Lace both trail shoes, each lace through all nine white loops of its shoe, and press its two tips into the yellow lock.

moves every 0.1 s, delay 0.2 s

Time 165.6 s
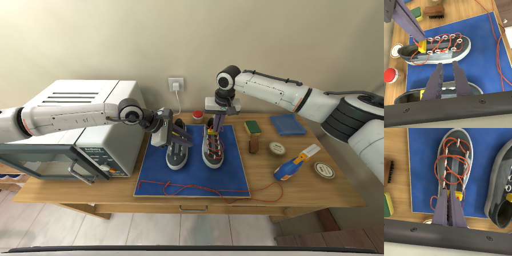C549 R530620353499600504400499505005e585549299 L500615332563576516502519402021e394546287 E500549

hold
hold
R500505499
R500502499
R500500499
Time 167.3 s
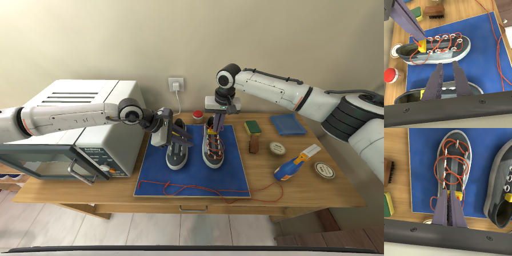C549 R530619352499600503400499505005e585548299 L500615332563576516502518402021e394546287 E500549

hold
hold
R500501500
R500502500500500500511
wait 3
R500499499500502500506 L499501498499499501500
R500491497500512502500 L491508488493493507500
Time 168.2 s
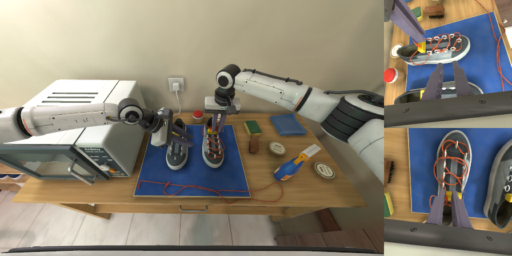C549 R530620352499600504400499505016e585548299 L500615332563576516502518402021e394546287 E500549

R499483495500523505500e512493497 L482514477486486513500
R498482490499528506500 L478516472484483515500
R498485486499528506500 L478516471484483516500
R497490482498528507500 L478516471483483516500
R497494480498528507500 L478515470483482516500
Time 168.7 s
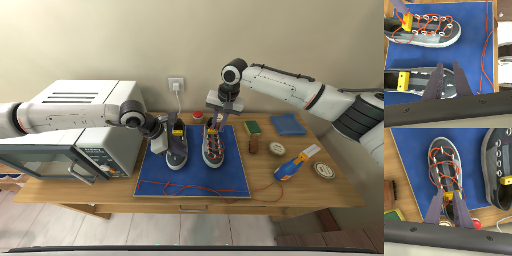C549 R529613348492600505410491544022e592547297 L492622321541591509524498403021e396542289 E500549

R494497479497528506500 L478514471487481517500
R491500480496528506500 L478514471490481518500
R488504482496527507500 L477514472491481519500e518496511
R485507483495527507500e506507495 L477514472491481519500e519496512
R482508485494528507500 L478513471492480519500
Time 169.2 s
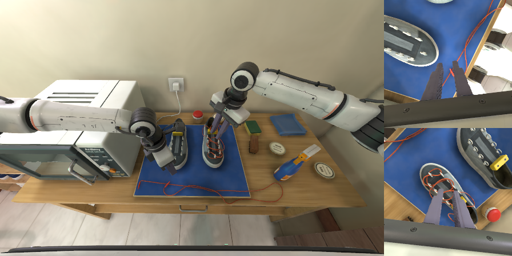C549 R525611338483598506443485581022e599549293 L480629306513599496556490418021e401540292 E500549

R481509486494528507500 L479511472492482518500
R481510486494527508500 L487507483495489511500
R482509487495525507500 L496502495498496504500
R489505493497516504500
hold
